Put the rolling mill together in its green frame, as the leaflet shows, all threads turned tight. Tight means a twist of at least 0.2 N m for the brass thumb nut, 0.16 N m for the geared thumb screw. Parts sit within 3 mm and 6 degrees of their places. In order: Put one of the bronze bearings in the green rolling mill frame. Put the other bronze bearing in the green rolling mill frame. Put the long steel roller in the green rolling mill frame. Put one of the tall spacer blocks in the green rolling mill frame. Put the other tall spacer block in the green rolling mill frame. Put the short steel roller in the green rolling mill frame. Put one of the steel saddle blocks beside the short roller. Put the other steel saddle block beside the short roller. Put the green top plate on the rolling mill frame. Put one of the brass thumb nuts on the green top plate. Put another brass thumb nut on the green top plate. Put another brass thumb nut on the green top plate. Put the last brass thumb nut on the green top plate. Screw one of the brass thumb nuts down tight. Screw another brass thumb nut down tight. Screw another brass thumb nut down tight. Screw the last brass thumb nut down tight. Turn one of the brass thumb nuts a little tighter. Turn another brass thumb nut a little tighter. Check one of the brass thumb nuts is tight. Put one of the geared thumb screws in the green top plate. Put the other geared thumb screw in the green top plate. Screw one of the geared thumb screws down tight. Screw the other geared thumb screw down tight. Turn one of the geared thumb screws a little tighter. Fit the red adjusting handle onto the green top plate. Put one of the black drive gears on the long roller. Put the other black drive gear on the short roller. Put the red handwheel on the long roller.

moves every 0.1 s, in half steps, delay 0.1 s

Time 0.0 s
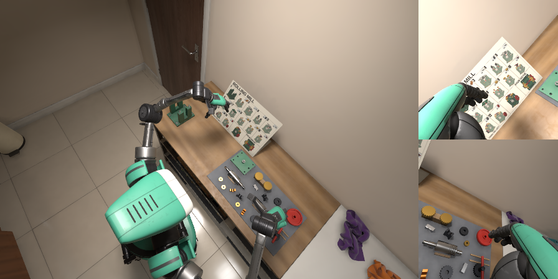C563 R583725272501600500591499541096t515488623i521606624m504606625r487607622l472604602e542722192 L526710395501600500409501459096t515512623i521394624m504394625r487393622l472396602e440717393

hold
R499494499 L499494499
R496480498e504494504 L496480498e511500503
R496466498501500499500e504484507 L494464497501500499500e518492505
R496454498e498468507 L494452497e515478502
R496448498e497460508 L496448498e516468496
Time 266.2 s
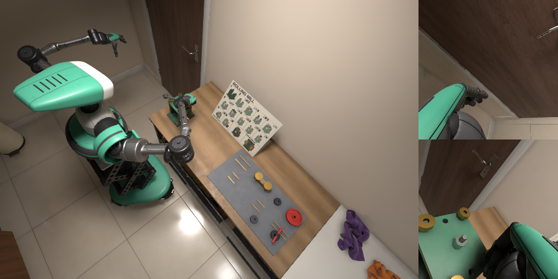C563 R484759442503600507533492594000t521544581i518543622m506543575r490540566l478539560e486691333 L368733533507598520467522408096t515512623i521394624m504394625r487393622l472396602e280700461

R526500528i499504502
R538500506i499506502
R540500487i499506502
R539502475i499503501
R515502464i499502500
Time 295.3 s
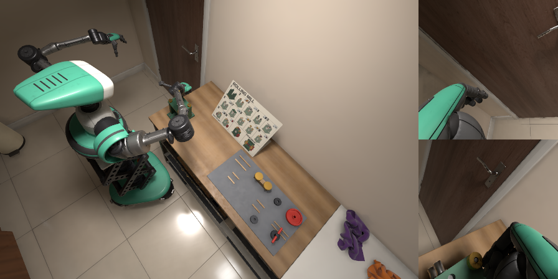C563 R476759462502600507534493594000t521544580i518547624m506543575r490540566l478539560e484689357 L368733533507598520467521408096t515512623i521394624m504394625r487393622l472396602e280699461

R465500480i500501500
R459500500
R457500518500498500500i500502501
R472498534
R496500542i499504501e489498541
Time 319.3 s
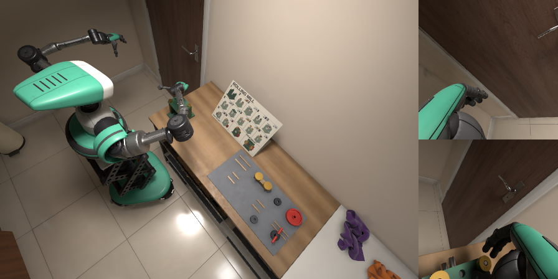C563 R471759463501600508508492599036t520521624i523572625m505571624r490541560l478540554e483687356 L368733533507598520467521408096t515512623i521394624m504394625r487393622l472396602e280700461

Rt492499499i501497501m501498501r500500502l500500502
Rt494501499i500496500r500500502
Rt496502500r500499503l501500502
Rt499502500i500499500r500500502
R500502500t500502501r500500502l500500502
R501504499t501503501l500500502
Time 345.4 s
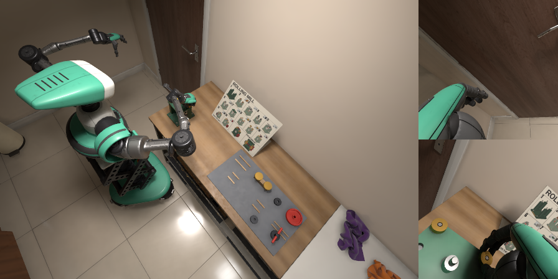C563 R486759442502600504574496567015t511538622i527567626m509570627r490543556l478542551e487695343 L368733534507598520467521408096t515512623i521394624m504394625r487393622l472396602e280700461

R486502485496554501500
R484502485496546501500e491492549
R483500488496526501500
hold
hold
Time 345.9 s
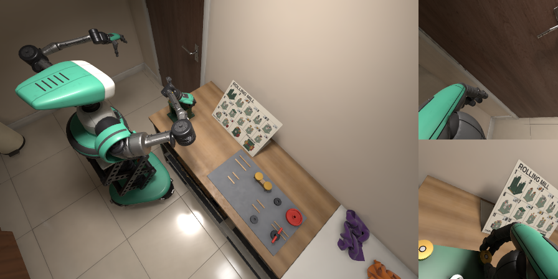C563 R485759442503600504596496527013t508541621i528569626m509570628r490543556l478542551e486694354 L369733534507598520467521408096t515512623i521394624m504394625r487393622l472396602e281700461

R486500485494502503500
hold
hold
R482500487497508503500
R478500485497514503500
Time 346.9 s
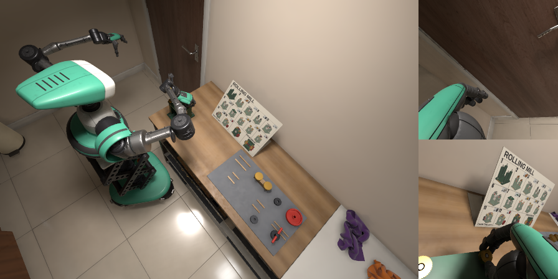C563 R484759443503600503600497502012t509545619i529569626m510575629r490543556l478542551e484694361 L368733534507598520467521408096t515512623i521394624m504394625r487393622l472396602e280700461

hold
hold
hold
R495504488t505507497i494483495m496479493
R507502496496500501500t502502499i497494499m498492498
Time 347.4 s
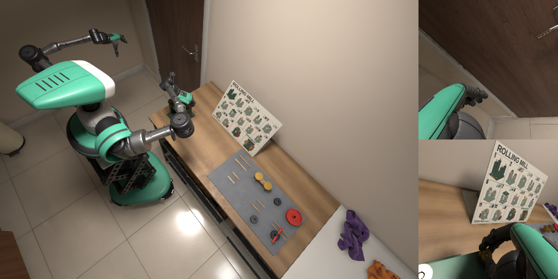C563 R484759443503600502600497495009t511549618i530569626m510575629r490543556l478542551e484695363 L369733534507598520467521408096t515512623i521394624m504394625r487393622l472396602e280700461

R516490496497492500500t501500500i500501500m501501500e500490492
R521478497497480500500t501500499i501504500m501503500
R520480498500458500500t501501499i501504500m501504500
R510496499499436501500t501494501i499504500m499503499r500499502l500499501
R503504500500426500500t502484505i496502500m498499498r500498504l500499504
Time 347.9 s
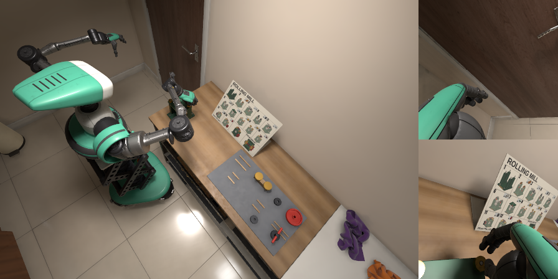C563 R487756443502600501598498519013t511546618i530572626m510577629r490543556l478542551e484693358 L368733533507598520467522408096t515512623i521394624m504394625r487393622l472396602e280700461

R500504500500426500500t503483505i496499499m497495497r500497505l500499503e511506432
R499504499500428500500t503486504i496498499m498495498r500499506l501499505
R501502499500434500500t502492502m499496499
R501504499501448499500t501495501i499499500r500501503l500500503
R503502500501462499500i499499500m499498500r500500502l500500502
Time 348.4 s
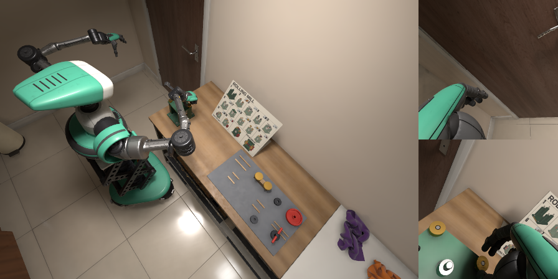C563 R487757444502600502568498574030t514526624i524571625m507572626r490541563l478540557e487696342 L368733533507598520467522408096t515512623i521394624m504394625r487393622l472396602e280700461

R501502499500478500500r500500502
hold
Rt500499500r500499501l501500501
hold
Rl501499501
R501508501
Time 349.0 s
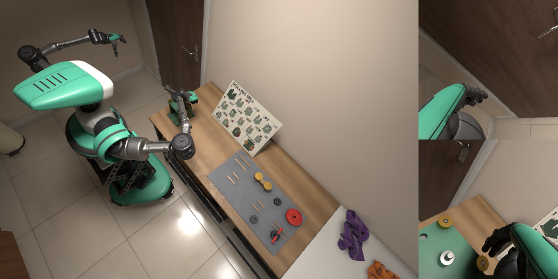C563 R488757443502600502557497582031t514524624i524570625m506570626r490540566l479540559e488697339 L368733533507598520467521408096t515512623i521394624m504394625r487393622l472396602e280700461

R500514503
R499510501
hold
hold
Rt501504500i500495500m500494499
hold
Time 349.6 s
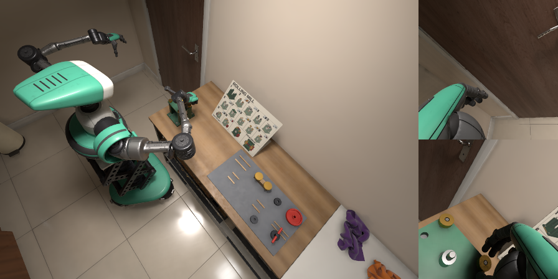C563 R487759444502600502557497582031t514524624i524570625m506570626r490540566l479539560e488698339 L368733533507598520467521408096t515512623i521394624m504394625r487393622l472396602e280700461

Rt500504500i500495500m500494500
Rt500503500i500495500m500495500
Rt500499500i500495500m500495500
Ri500494500m500495500
Rt501507499i500497499m500497499
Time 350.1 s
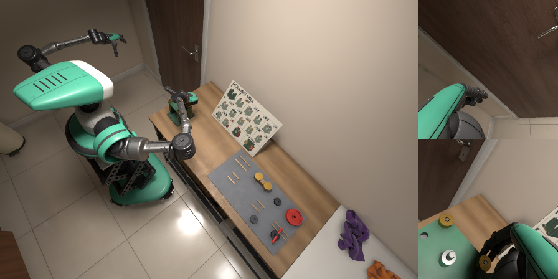C563 R488759444502600502557497582021t515526624i524563626m506562626r490540566l479539560e488698339 L368733533507598520467521408096t515512623i521394624m504394625r487393622l472396602e280700461

Rt502519495i499492497m500493496r500501498l500500498
Rt503529489i498487494m499488493r500500497
Rt503530488i497486494m499487493r500500497l501500497
Ri497485494m499485493r500500497
Rt503529489r500500497l501501497
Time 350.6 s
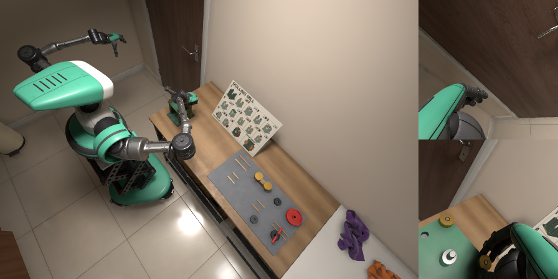C563 R487759444502600502557497582016t515530624i524562625m505560625r490540563l479539557e488698339 L368733533507598520467522408096t515512623i521394624m504394625r487393622l472396602e280700461

Rr500500497
Rr500500497l500500498
Rr500501497l500500498
R499500496501502499500
R493500490506506495500
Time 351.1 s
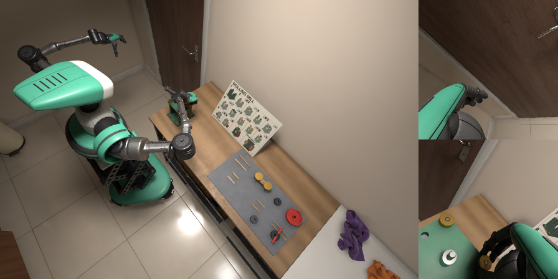C563 R487759444502600502557497582016t515530624i524561625m504560625r490540559l479539553e488698339 L368733533507598520467521408096t515512623i521394624m504394625r487393622l472396602e280700461

R491500484510510493500i497484494m501486493r500501498l500501498e498496486
R487500480512512492500e498496486
R485502481507522493500t504525490i496481493m501482491e500502503
R485502484504540496500t504523491i496479492m500479490r499501499l500501499e502502526
R485502487501552499500e500498550
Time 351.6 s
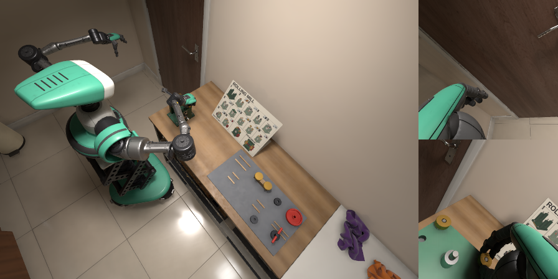C563 R486759442509599510568487572016t514535623i526566626m507566627r490541557l479541551e488698337 L368733534507598520467521408096t515512623i521394624m504394625r487393622l472396602e280700461

R483502488500556500500t505523490i495481493m497479491r500502499l500501500e498494559
R482502489499556499500
R481502488499556499500
R481500491499556499500
R478500494499556499500
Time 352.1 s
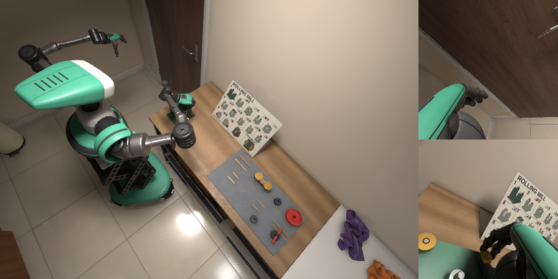C563 R485760442514599506594484531012t510541621i527569627m504566627r490543556l478542551e487698352 L368733534507598520467521408096t515512623i521394624m504394625r487393622l472396602e280699461

R479498495499544499500m501484493e485498557
R480498494499522499500e490496531
Rt508515493m501483492
hold
hold
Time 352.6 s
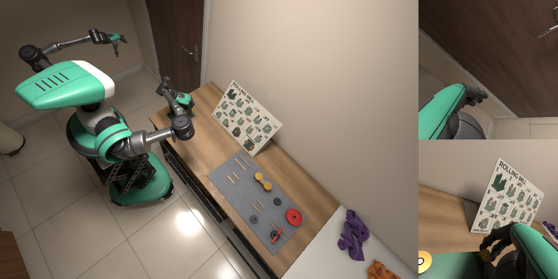C563 R485760442517598503598483508009t509543620i529571627m504563626r490543556l478542551e485698362 L369733534507598520467521408096t515512623i521394624m504394625r487393622l472396602e281700461

R497496494t504508497i496487497m501491496
R507490496t501500500i500499500m501500500
R513468502499500501500t501500500i500502500m500502500
R514448506499494501500t501500499i499503500m500503500
R507458504498472504500t501498500i500503500m499504500
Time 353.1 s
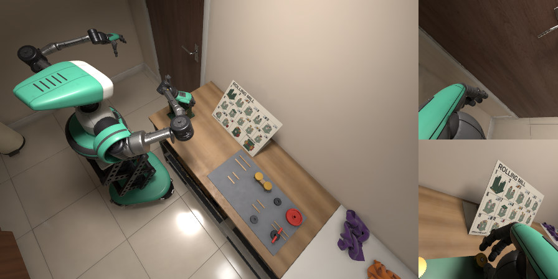C563 R486755443516599502598483509011t509542620i529571627m504564626r490543556l478542551e485697362 L367733533507598520467522408096t515512623i521394624m504394625r487393622l472396602e280700461

R500478497498448507500t502487503i498504499m501507500r500499502l500499501e511484435
R492486491498436507500t504486503i496500499r500498506l501498505
R490482490498432507500t504488503i496498499m502503499r500498504l500499504
R489486491497434506500t503493502i498497500r500498506l500500504
R490486493497436506500t502496501i499498500r500499505l500499504
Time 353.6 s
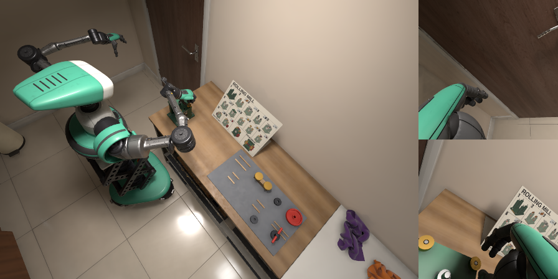C563 R485749442509599506582489556029t513527624i525572626m505570625r490541560l478540555e487695346 L368733533507598520467521408096t515512623i521394624m504394625r487393622l472396602e280699461

R492488494497446506500m501500500
R494490497498458504500t501499500i499499500l501499503
R496494498500476503500r500500501
R499498499500490503500
hold
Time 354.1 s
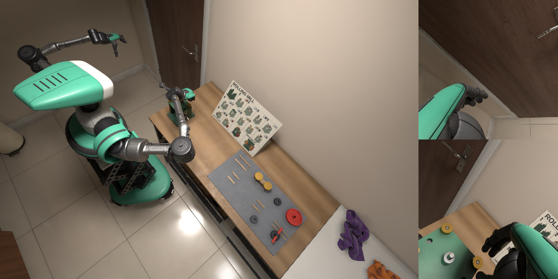C563 R483747441504600506556493582031t515524624i523570626m506570625r490540565l479539560e487697334 L368733533507598520467521408096t515512623i521394624m504394625r487393622l472396602e280699461

R500500500500500500500
hold
B499500500
B490501499
B477501498
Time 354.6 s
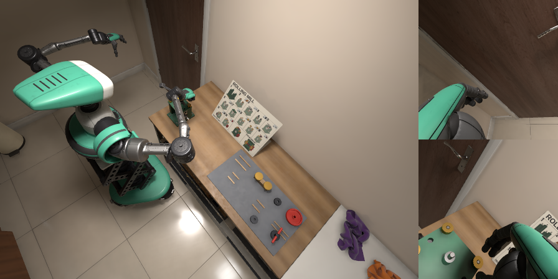C563 R483747441504600506556493583031t515524624i523570626m506570625r490540566l479539560e487697334 L368733533507598520467521408096t515512623i521394624m504394625r487393622l472396602e280699461

B467501497
B468501497
B478500498
hold
hold
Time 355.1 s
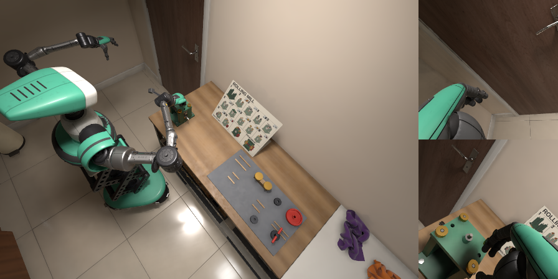C563 R471746429505600507557492582031t515524624i523570626m506570625r490540566l479539560e476697325 L356732523508597521467523408096t515512623i521394624m504394625r487393622l472396602e270699453

hold
hold
hold
hold
hold
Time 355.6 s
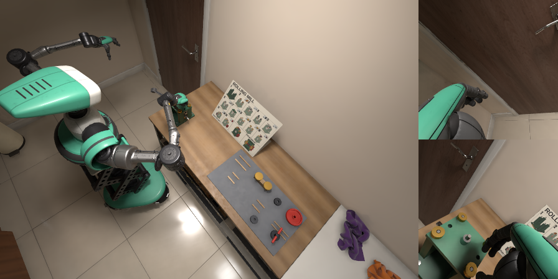C563 R473747431504600506557493582031t515524624i523570626m506570625r490540566l479539560e476697324 L358733524507598520467522408096t515512623i521394624m504394625r487393622l472396602e271699453

hold
R506504503
hold
R497502497
R496518498
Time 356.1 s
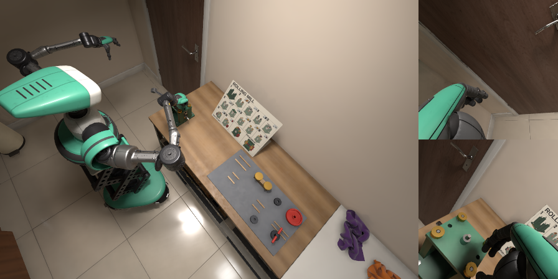C563 R473747431504600506557493582031t515524624i523570626m506570625r490540566l479539560e476697324 L359733525507598520466521408096t515512623i521394624m504394625r487393622l472396602e271699453

R497540500
R500548503
R501542501
R500524500
hold
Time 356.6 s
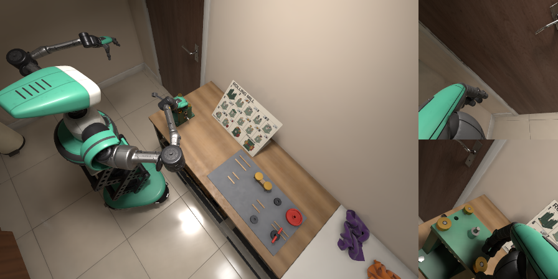C563 R473757431504600506557493582031t515524624i523570626m506570625r490540566l479539560e477701325 L359733525507598520466521408096t515512623i521394624m504394625r487393622l472396602e270699453

hold
hold
R501506501
R503510503
R501508501499500501500
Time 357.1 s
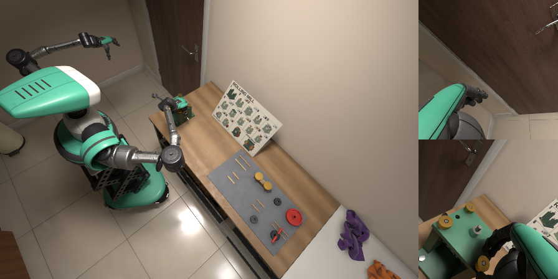C563 R473758431504600506557493582031t515524624i523570626m506570625r490540566l479539560e477702325 L358733525507598520466522408096t515512623i521394624m504394625r487393622l472396602e270699453

hold
R499500499
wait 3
Rt500504500i500494500m500495500
hold
Rt500504500i500493499m500495500
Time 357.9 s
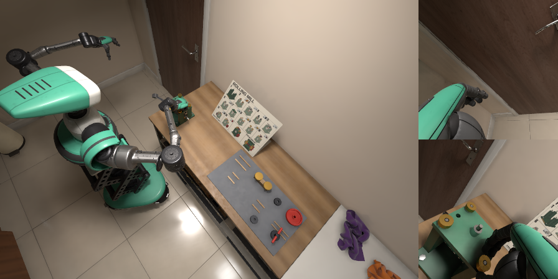C563 R473759431503600505557494582029t515525624i523569626m506569625r490540566l479539560e477702326 L358733525507598520466521408096t515512623i521394624m504394625r487393622l472396602e270699453

Rt500501500i500493499m500495500
Rt500499500i500494500m500495500
Ri500499500m500495500
Ri500501500m500495500
Rt500508498i499495498m500497498
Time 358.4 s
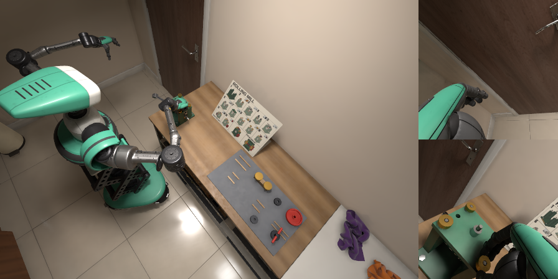C563 R473759432504600505557494582021t515526624i524562626m506561626r490540566l479539560e477702326 L358733525507598520466521408096t515512623i521394624m504394625r487393622l472396602e270699453

Rt501519495i498489497m499493496r500500498l500500498
Rt502519495i498488497m499492496r500500497l501500497
Rt502520494i498488496m499491496
Rt502521494i498488496m500490496r500500497l501500497
Rr500500497
Rl500500498
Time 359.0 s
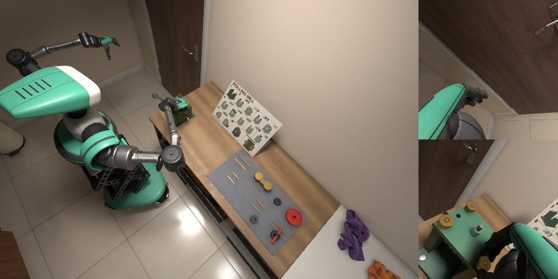C563 R473759431503600505557494582017t515529624i524561626m506560625r491540562l480539556e477702326 L358733525507598520466521408096t515512623i521394624m504394625r487393622l472396602e270699453

Rr499500497l500500498
hold
Rr500501497l500501498
R500500497
hold
Rt503522492i498487495m499490495r499501499l500501499
Rt503525491i497485494m499488494
Rt503522492i498487495m500490495r500501499l500501499
R500500497r500501499l500501499
R497500491504504496500t503524491i497485494m500488494
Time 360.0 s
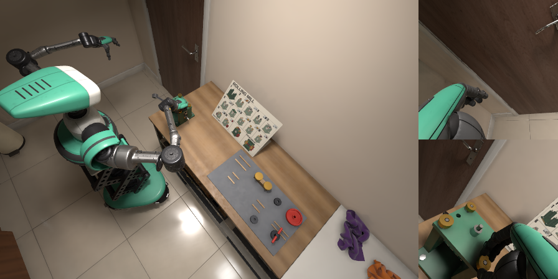C563 R473759431503600505557494582017t515529624i524561626m506561625r490542557l478541552e477702326 L358733525507598520467521408096t515512623i521394624m504394625r487393622l472396602e270699453

R491500484509508492500t502519494i497487496m499490496r500501499
R488502481509512492500t502521493i496484495m499487495
R485502481510516493500t502522492i496480493m499484493
R486502483506530495500t503522491i495477491m499480490e502496514
R485502484503546497500e503492544
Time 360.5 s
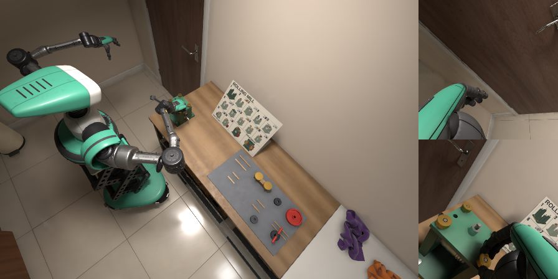C563 R472759430510599512563484576016t515534623i525566627m507565627r490543556l478542551e477703323 L359733525507598520467521408096t515512623i521394624m504394625r487393622l472396602e270699453

R483502488500554497500t504523490i496478492m498480491e503496562
R482502487499556499500e500500571
R481500488499556499500t506522491e496498578
R481500488499556499500e490500580
R481500491499556499500t507521491i492477492m497474490e487502577
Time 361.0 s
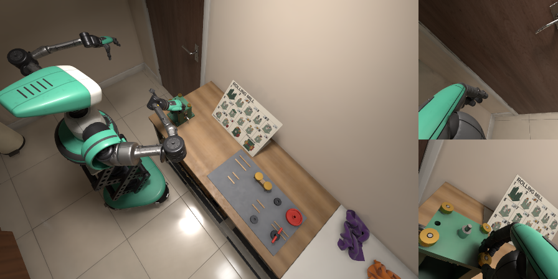C563 R471759430517598509589481541014t511539621i529566627m508570628r490543556l478542551e477702339 L359733525507598520466521408096t515512623i521394624m504394625r487393622l472396602e271700453

R478500494499552499500
R480498494499534499500
hold
hold
hold
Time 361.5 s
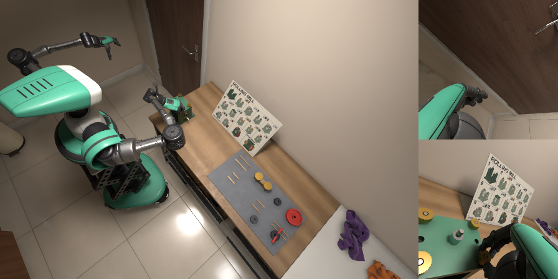C563 R470760430521598503597479508011t510542621i529569627m506568628r490543556l478542551e475704352 L359733525507598520466521408096t515512623i521394624m504394625r487393622l472396602e271699453

R497496494t504509497i495486497m499488496
R511488498t500499500i500499500m500501500
R520466492499502501500i500502500
R528446480500504500500t500501499i500503500m501504500
R543456449500504503500t501497500i499505499m500504499r500499502l500499501
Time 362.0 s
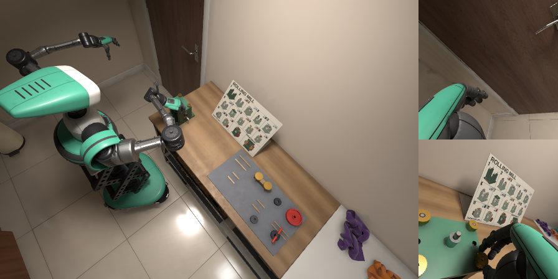C563 R472757429520598502598479508013t509539621i529568627m506567628r490543556l478542551e475703351 L358733525507598520467521408096t515512623i521394624m504394625r487393622l472396602e270699453

R557472417501504504500t503487503i497505499m500505499r500497503e512486401
R562480399500506506500t504486503i496501499m500502499r500498506l501498505e507492384
R559478396498506504500t504489502i497499499m500500499r500499504l501499503e499498378
R560478397500506503500i498497499r500500503l501499505e489506379
R560480397500506503500t501497501m500499499r500501504l500499504e476508383
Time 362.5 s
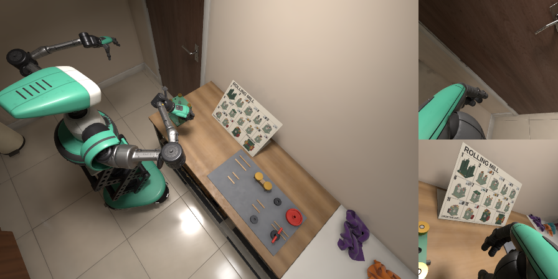C563 R486748409517599501598483504030t513527624i525572626m506571626r490540561l479540555e477700325 L359733525507598520466521408096t515512623i521394624m504394625r487393622l472396602e270700453

R560484397498504504500t501498501r500500504
R562486399498504504500i500499500r500500502
R563490398500506503500r500500502l500500501
R562492396500506503500
R562496396500506503500
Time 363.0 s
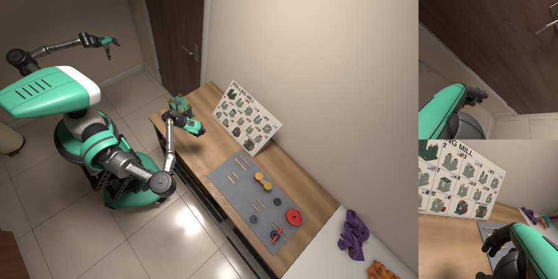C563 R502744381514599500599486499032t515524625i524570626m506570625r490540565l478539559e468705295 L358733525507598520466521408096t515512623i521394624m504394625r487393622l472396602e270699453

R562498396498506504500
R562498396498506504500
R560498397500504503500
R560500397500504503500
R562500396500506503500e460518469
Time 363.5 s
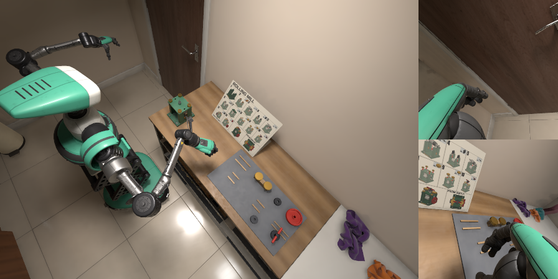C563 R519744353510600500599490495032t515524625i524570626m506570625r490540566l478539559e454710277 L358733525507598520466521408096t515512623i521394624m504394625r487393622l472396602e270699453

R563506398500506503500e467518476
R562514399500506503500e472514482
R560524400500506503500e476508486
R559536402500506503500e483510491
R554548406500506503500e488508492
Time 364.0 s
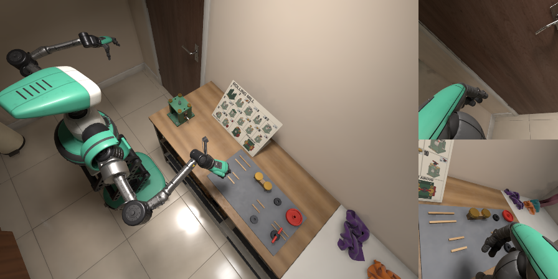C563 R535747326506600499599494490032t515524625i524570626m506570625r490540566l478539559e445714271 L358733525507598520467521408096t515512623i521394624m504394625r487393622l472396602e270700453

R554556409500504503500
R556558410500504503500
R554558411501506501500
R553556413501506501500
R551554417499504501500
